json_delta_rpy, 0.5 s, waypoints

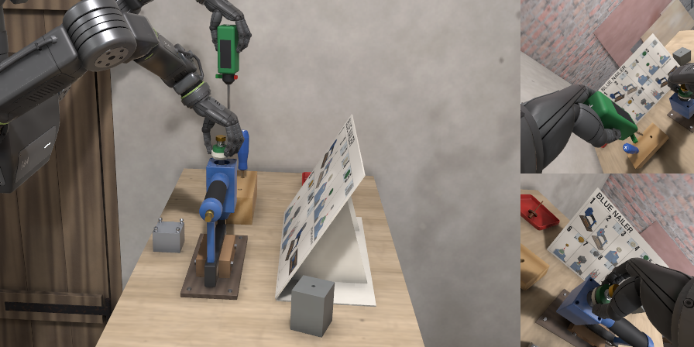R 496 83 1030, -1 -1 -100, 100 0 -1, 31, tips 13 14 105, 18 58 106, 3 59 105, -11 52 102, -23 53 92. L 486 268 1216, 0 -5 -100, -99 17 0, 36, tips 13 -17 104, 18 -65 106, 3 -66 105, -10 -59 102, -23 -61 92. Base. Camera 661 -1250 1463, -6 94 -34, 100 7 2

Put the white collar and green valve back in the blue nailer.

{"right": {"position": {"x": 1.5, "y": 0.6, "z": -9.2}, "rotation": {"roll": 0.3, "pitch": -0.5, "yaw": -0.1}, "grip": 0.21, "thumb": {"thumb_x": 1.5, "thumb_y": 18.6, "thumb_z": -4.0}, "index": {"index_x": -0.5, "index_y": -10.5, "index_z": -2.6}, "middle": {"middle_x": 0.8, "middle_y": -6.9, "middle_z": -2.1}, "ring": {"ring_x": 0.0, "ring_y": -0.1, "ring_z": 0.0}, "little": {"little_x": 0.1, "little_y": 0.0, "little_z": 0.0}}, "left": {"position": {"x": -0.8, "y": -0.6, "z": 1.4}, "grip": 0.26, "thumb": {"thumb_x": 4.2, "thumb_y": -38.1, "thumb_z": -16.2}, "index": {"index_x": -0.8, "index_y": 24.1, "index_z": -6.3}, "middle": {"middle_x": 0.3, "middle_y": 15.2, "middle_z": -4.9}, "ring": {"ring_x": -0.1, "ring_y": 2.0, "ring_z": 0.2}, "little": {"little_x": 0.1, "little_y": 0.1, "little_z": 0.0}}, "base": {"forward": 0.2, "left": 0.0, "turn_left": 0.0}}
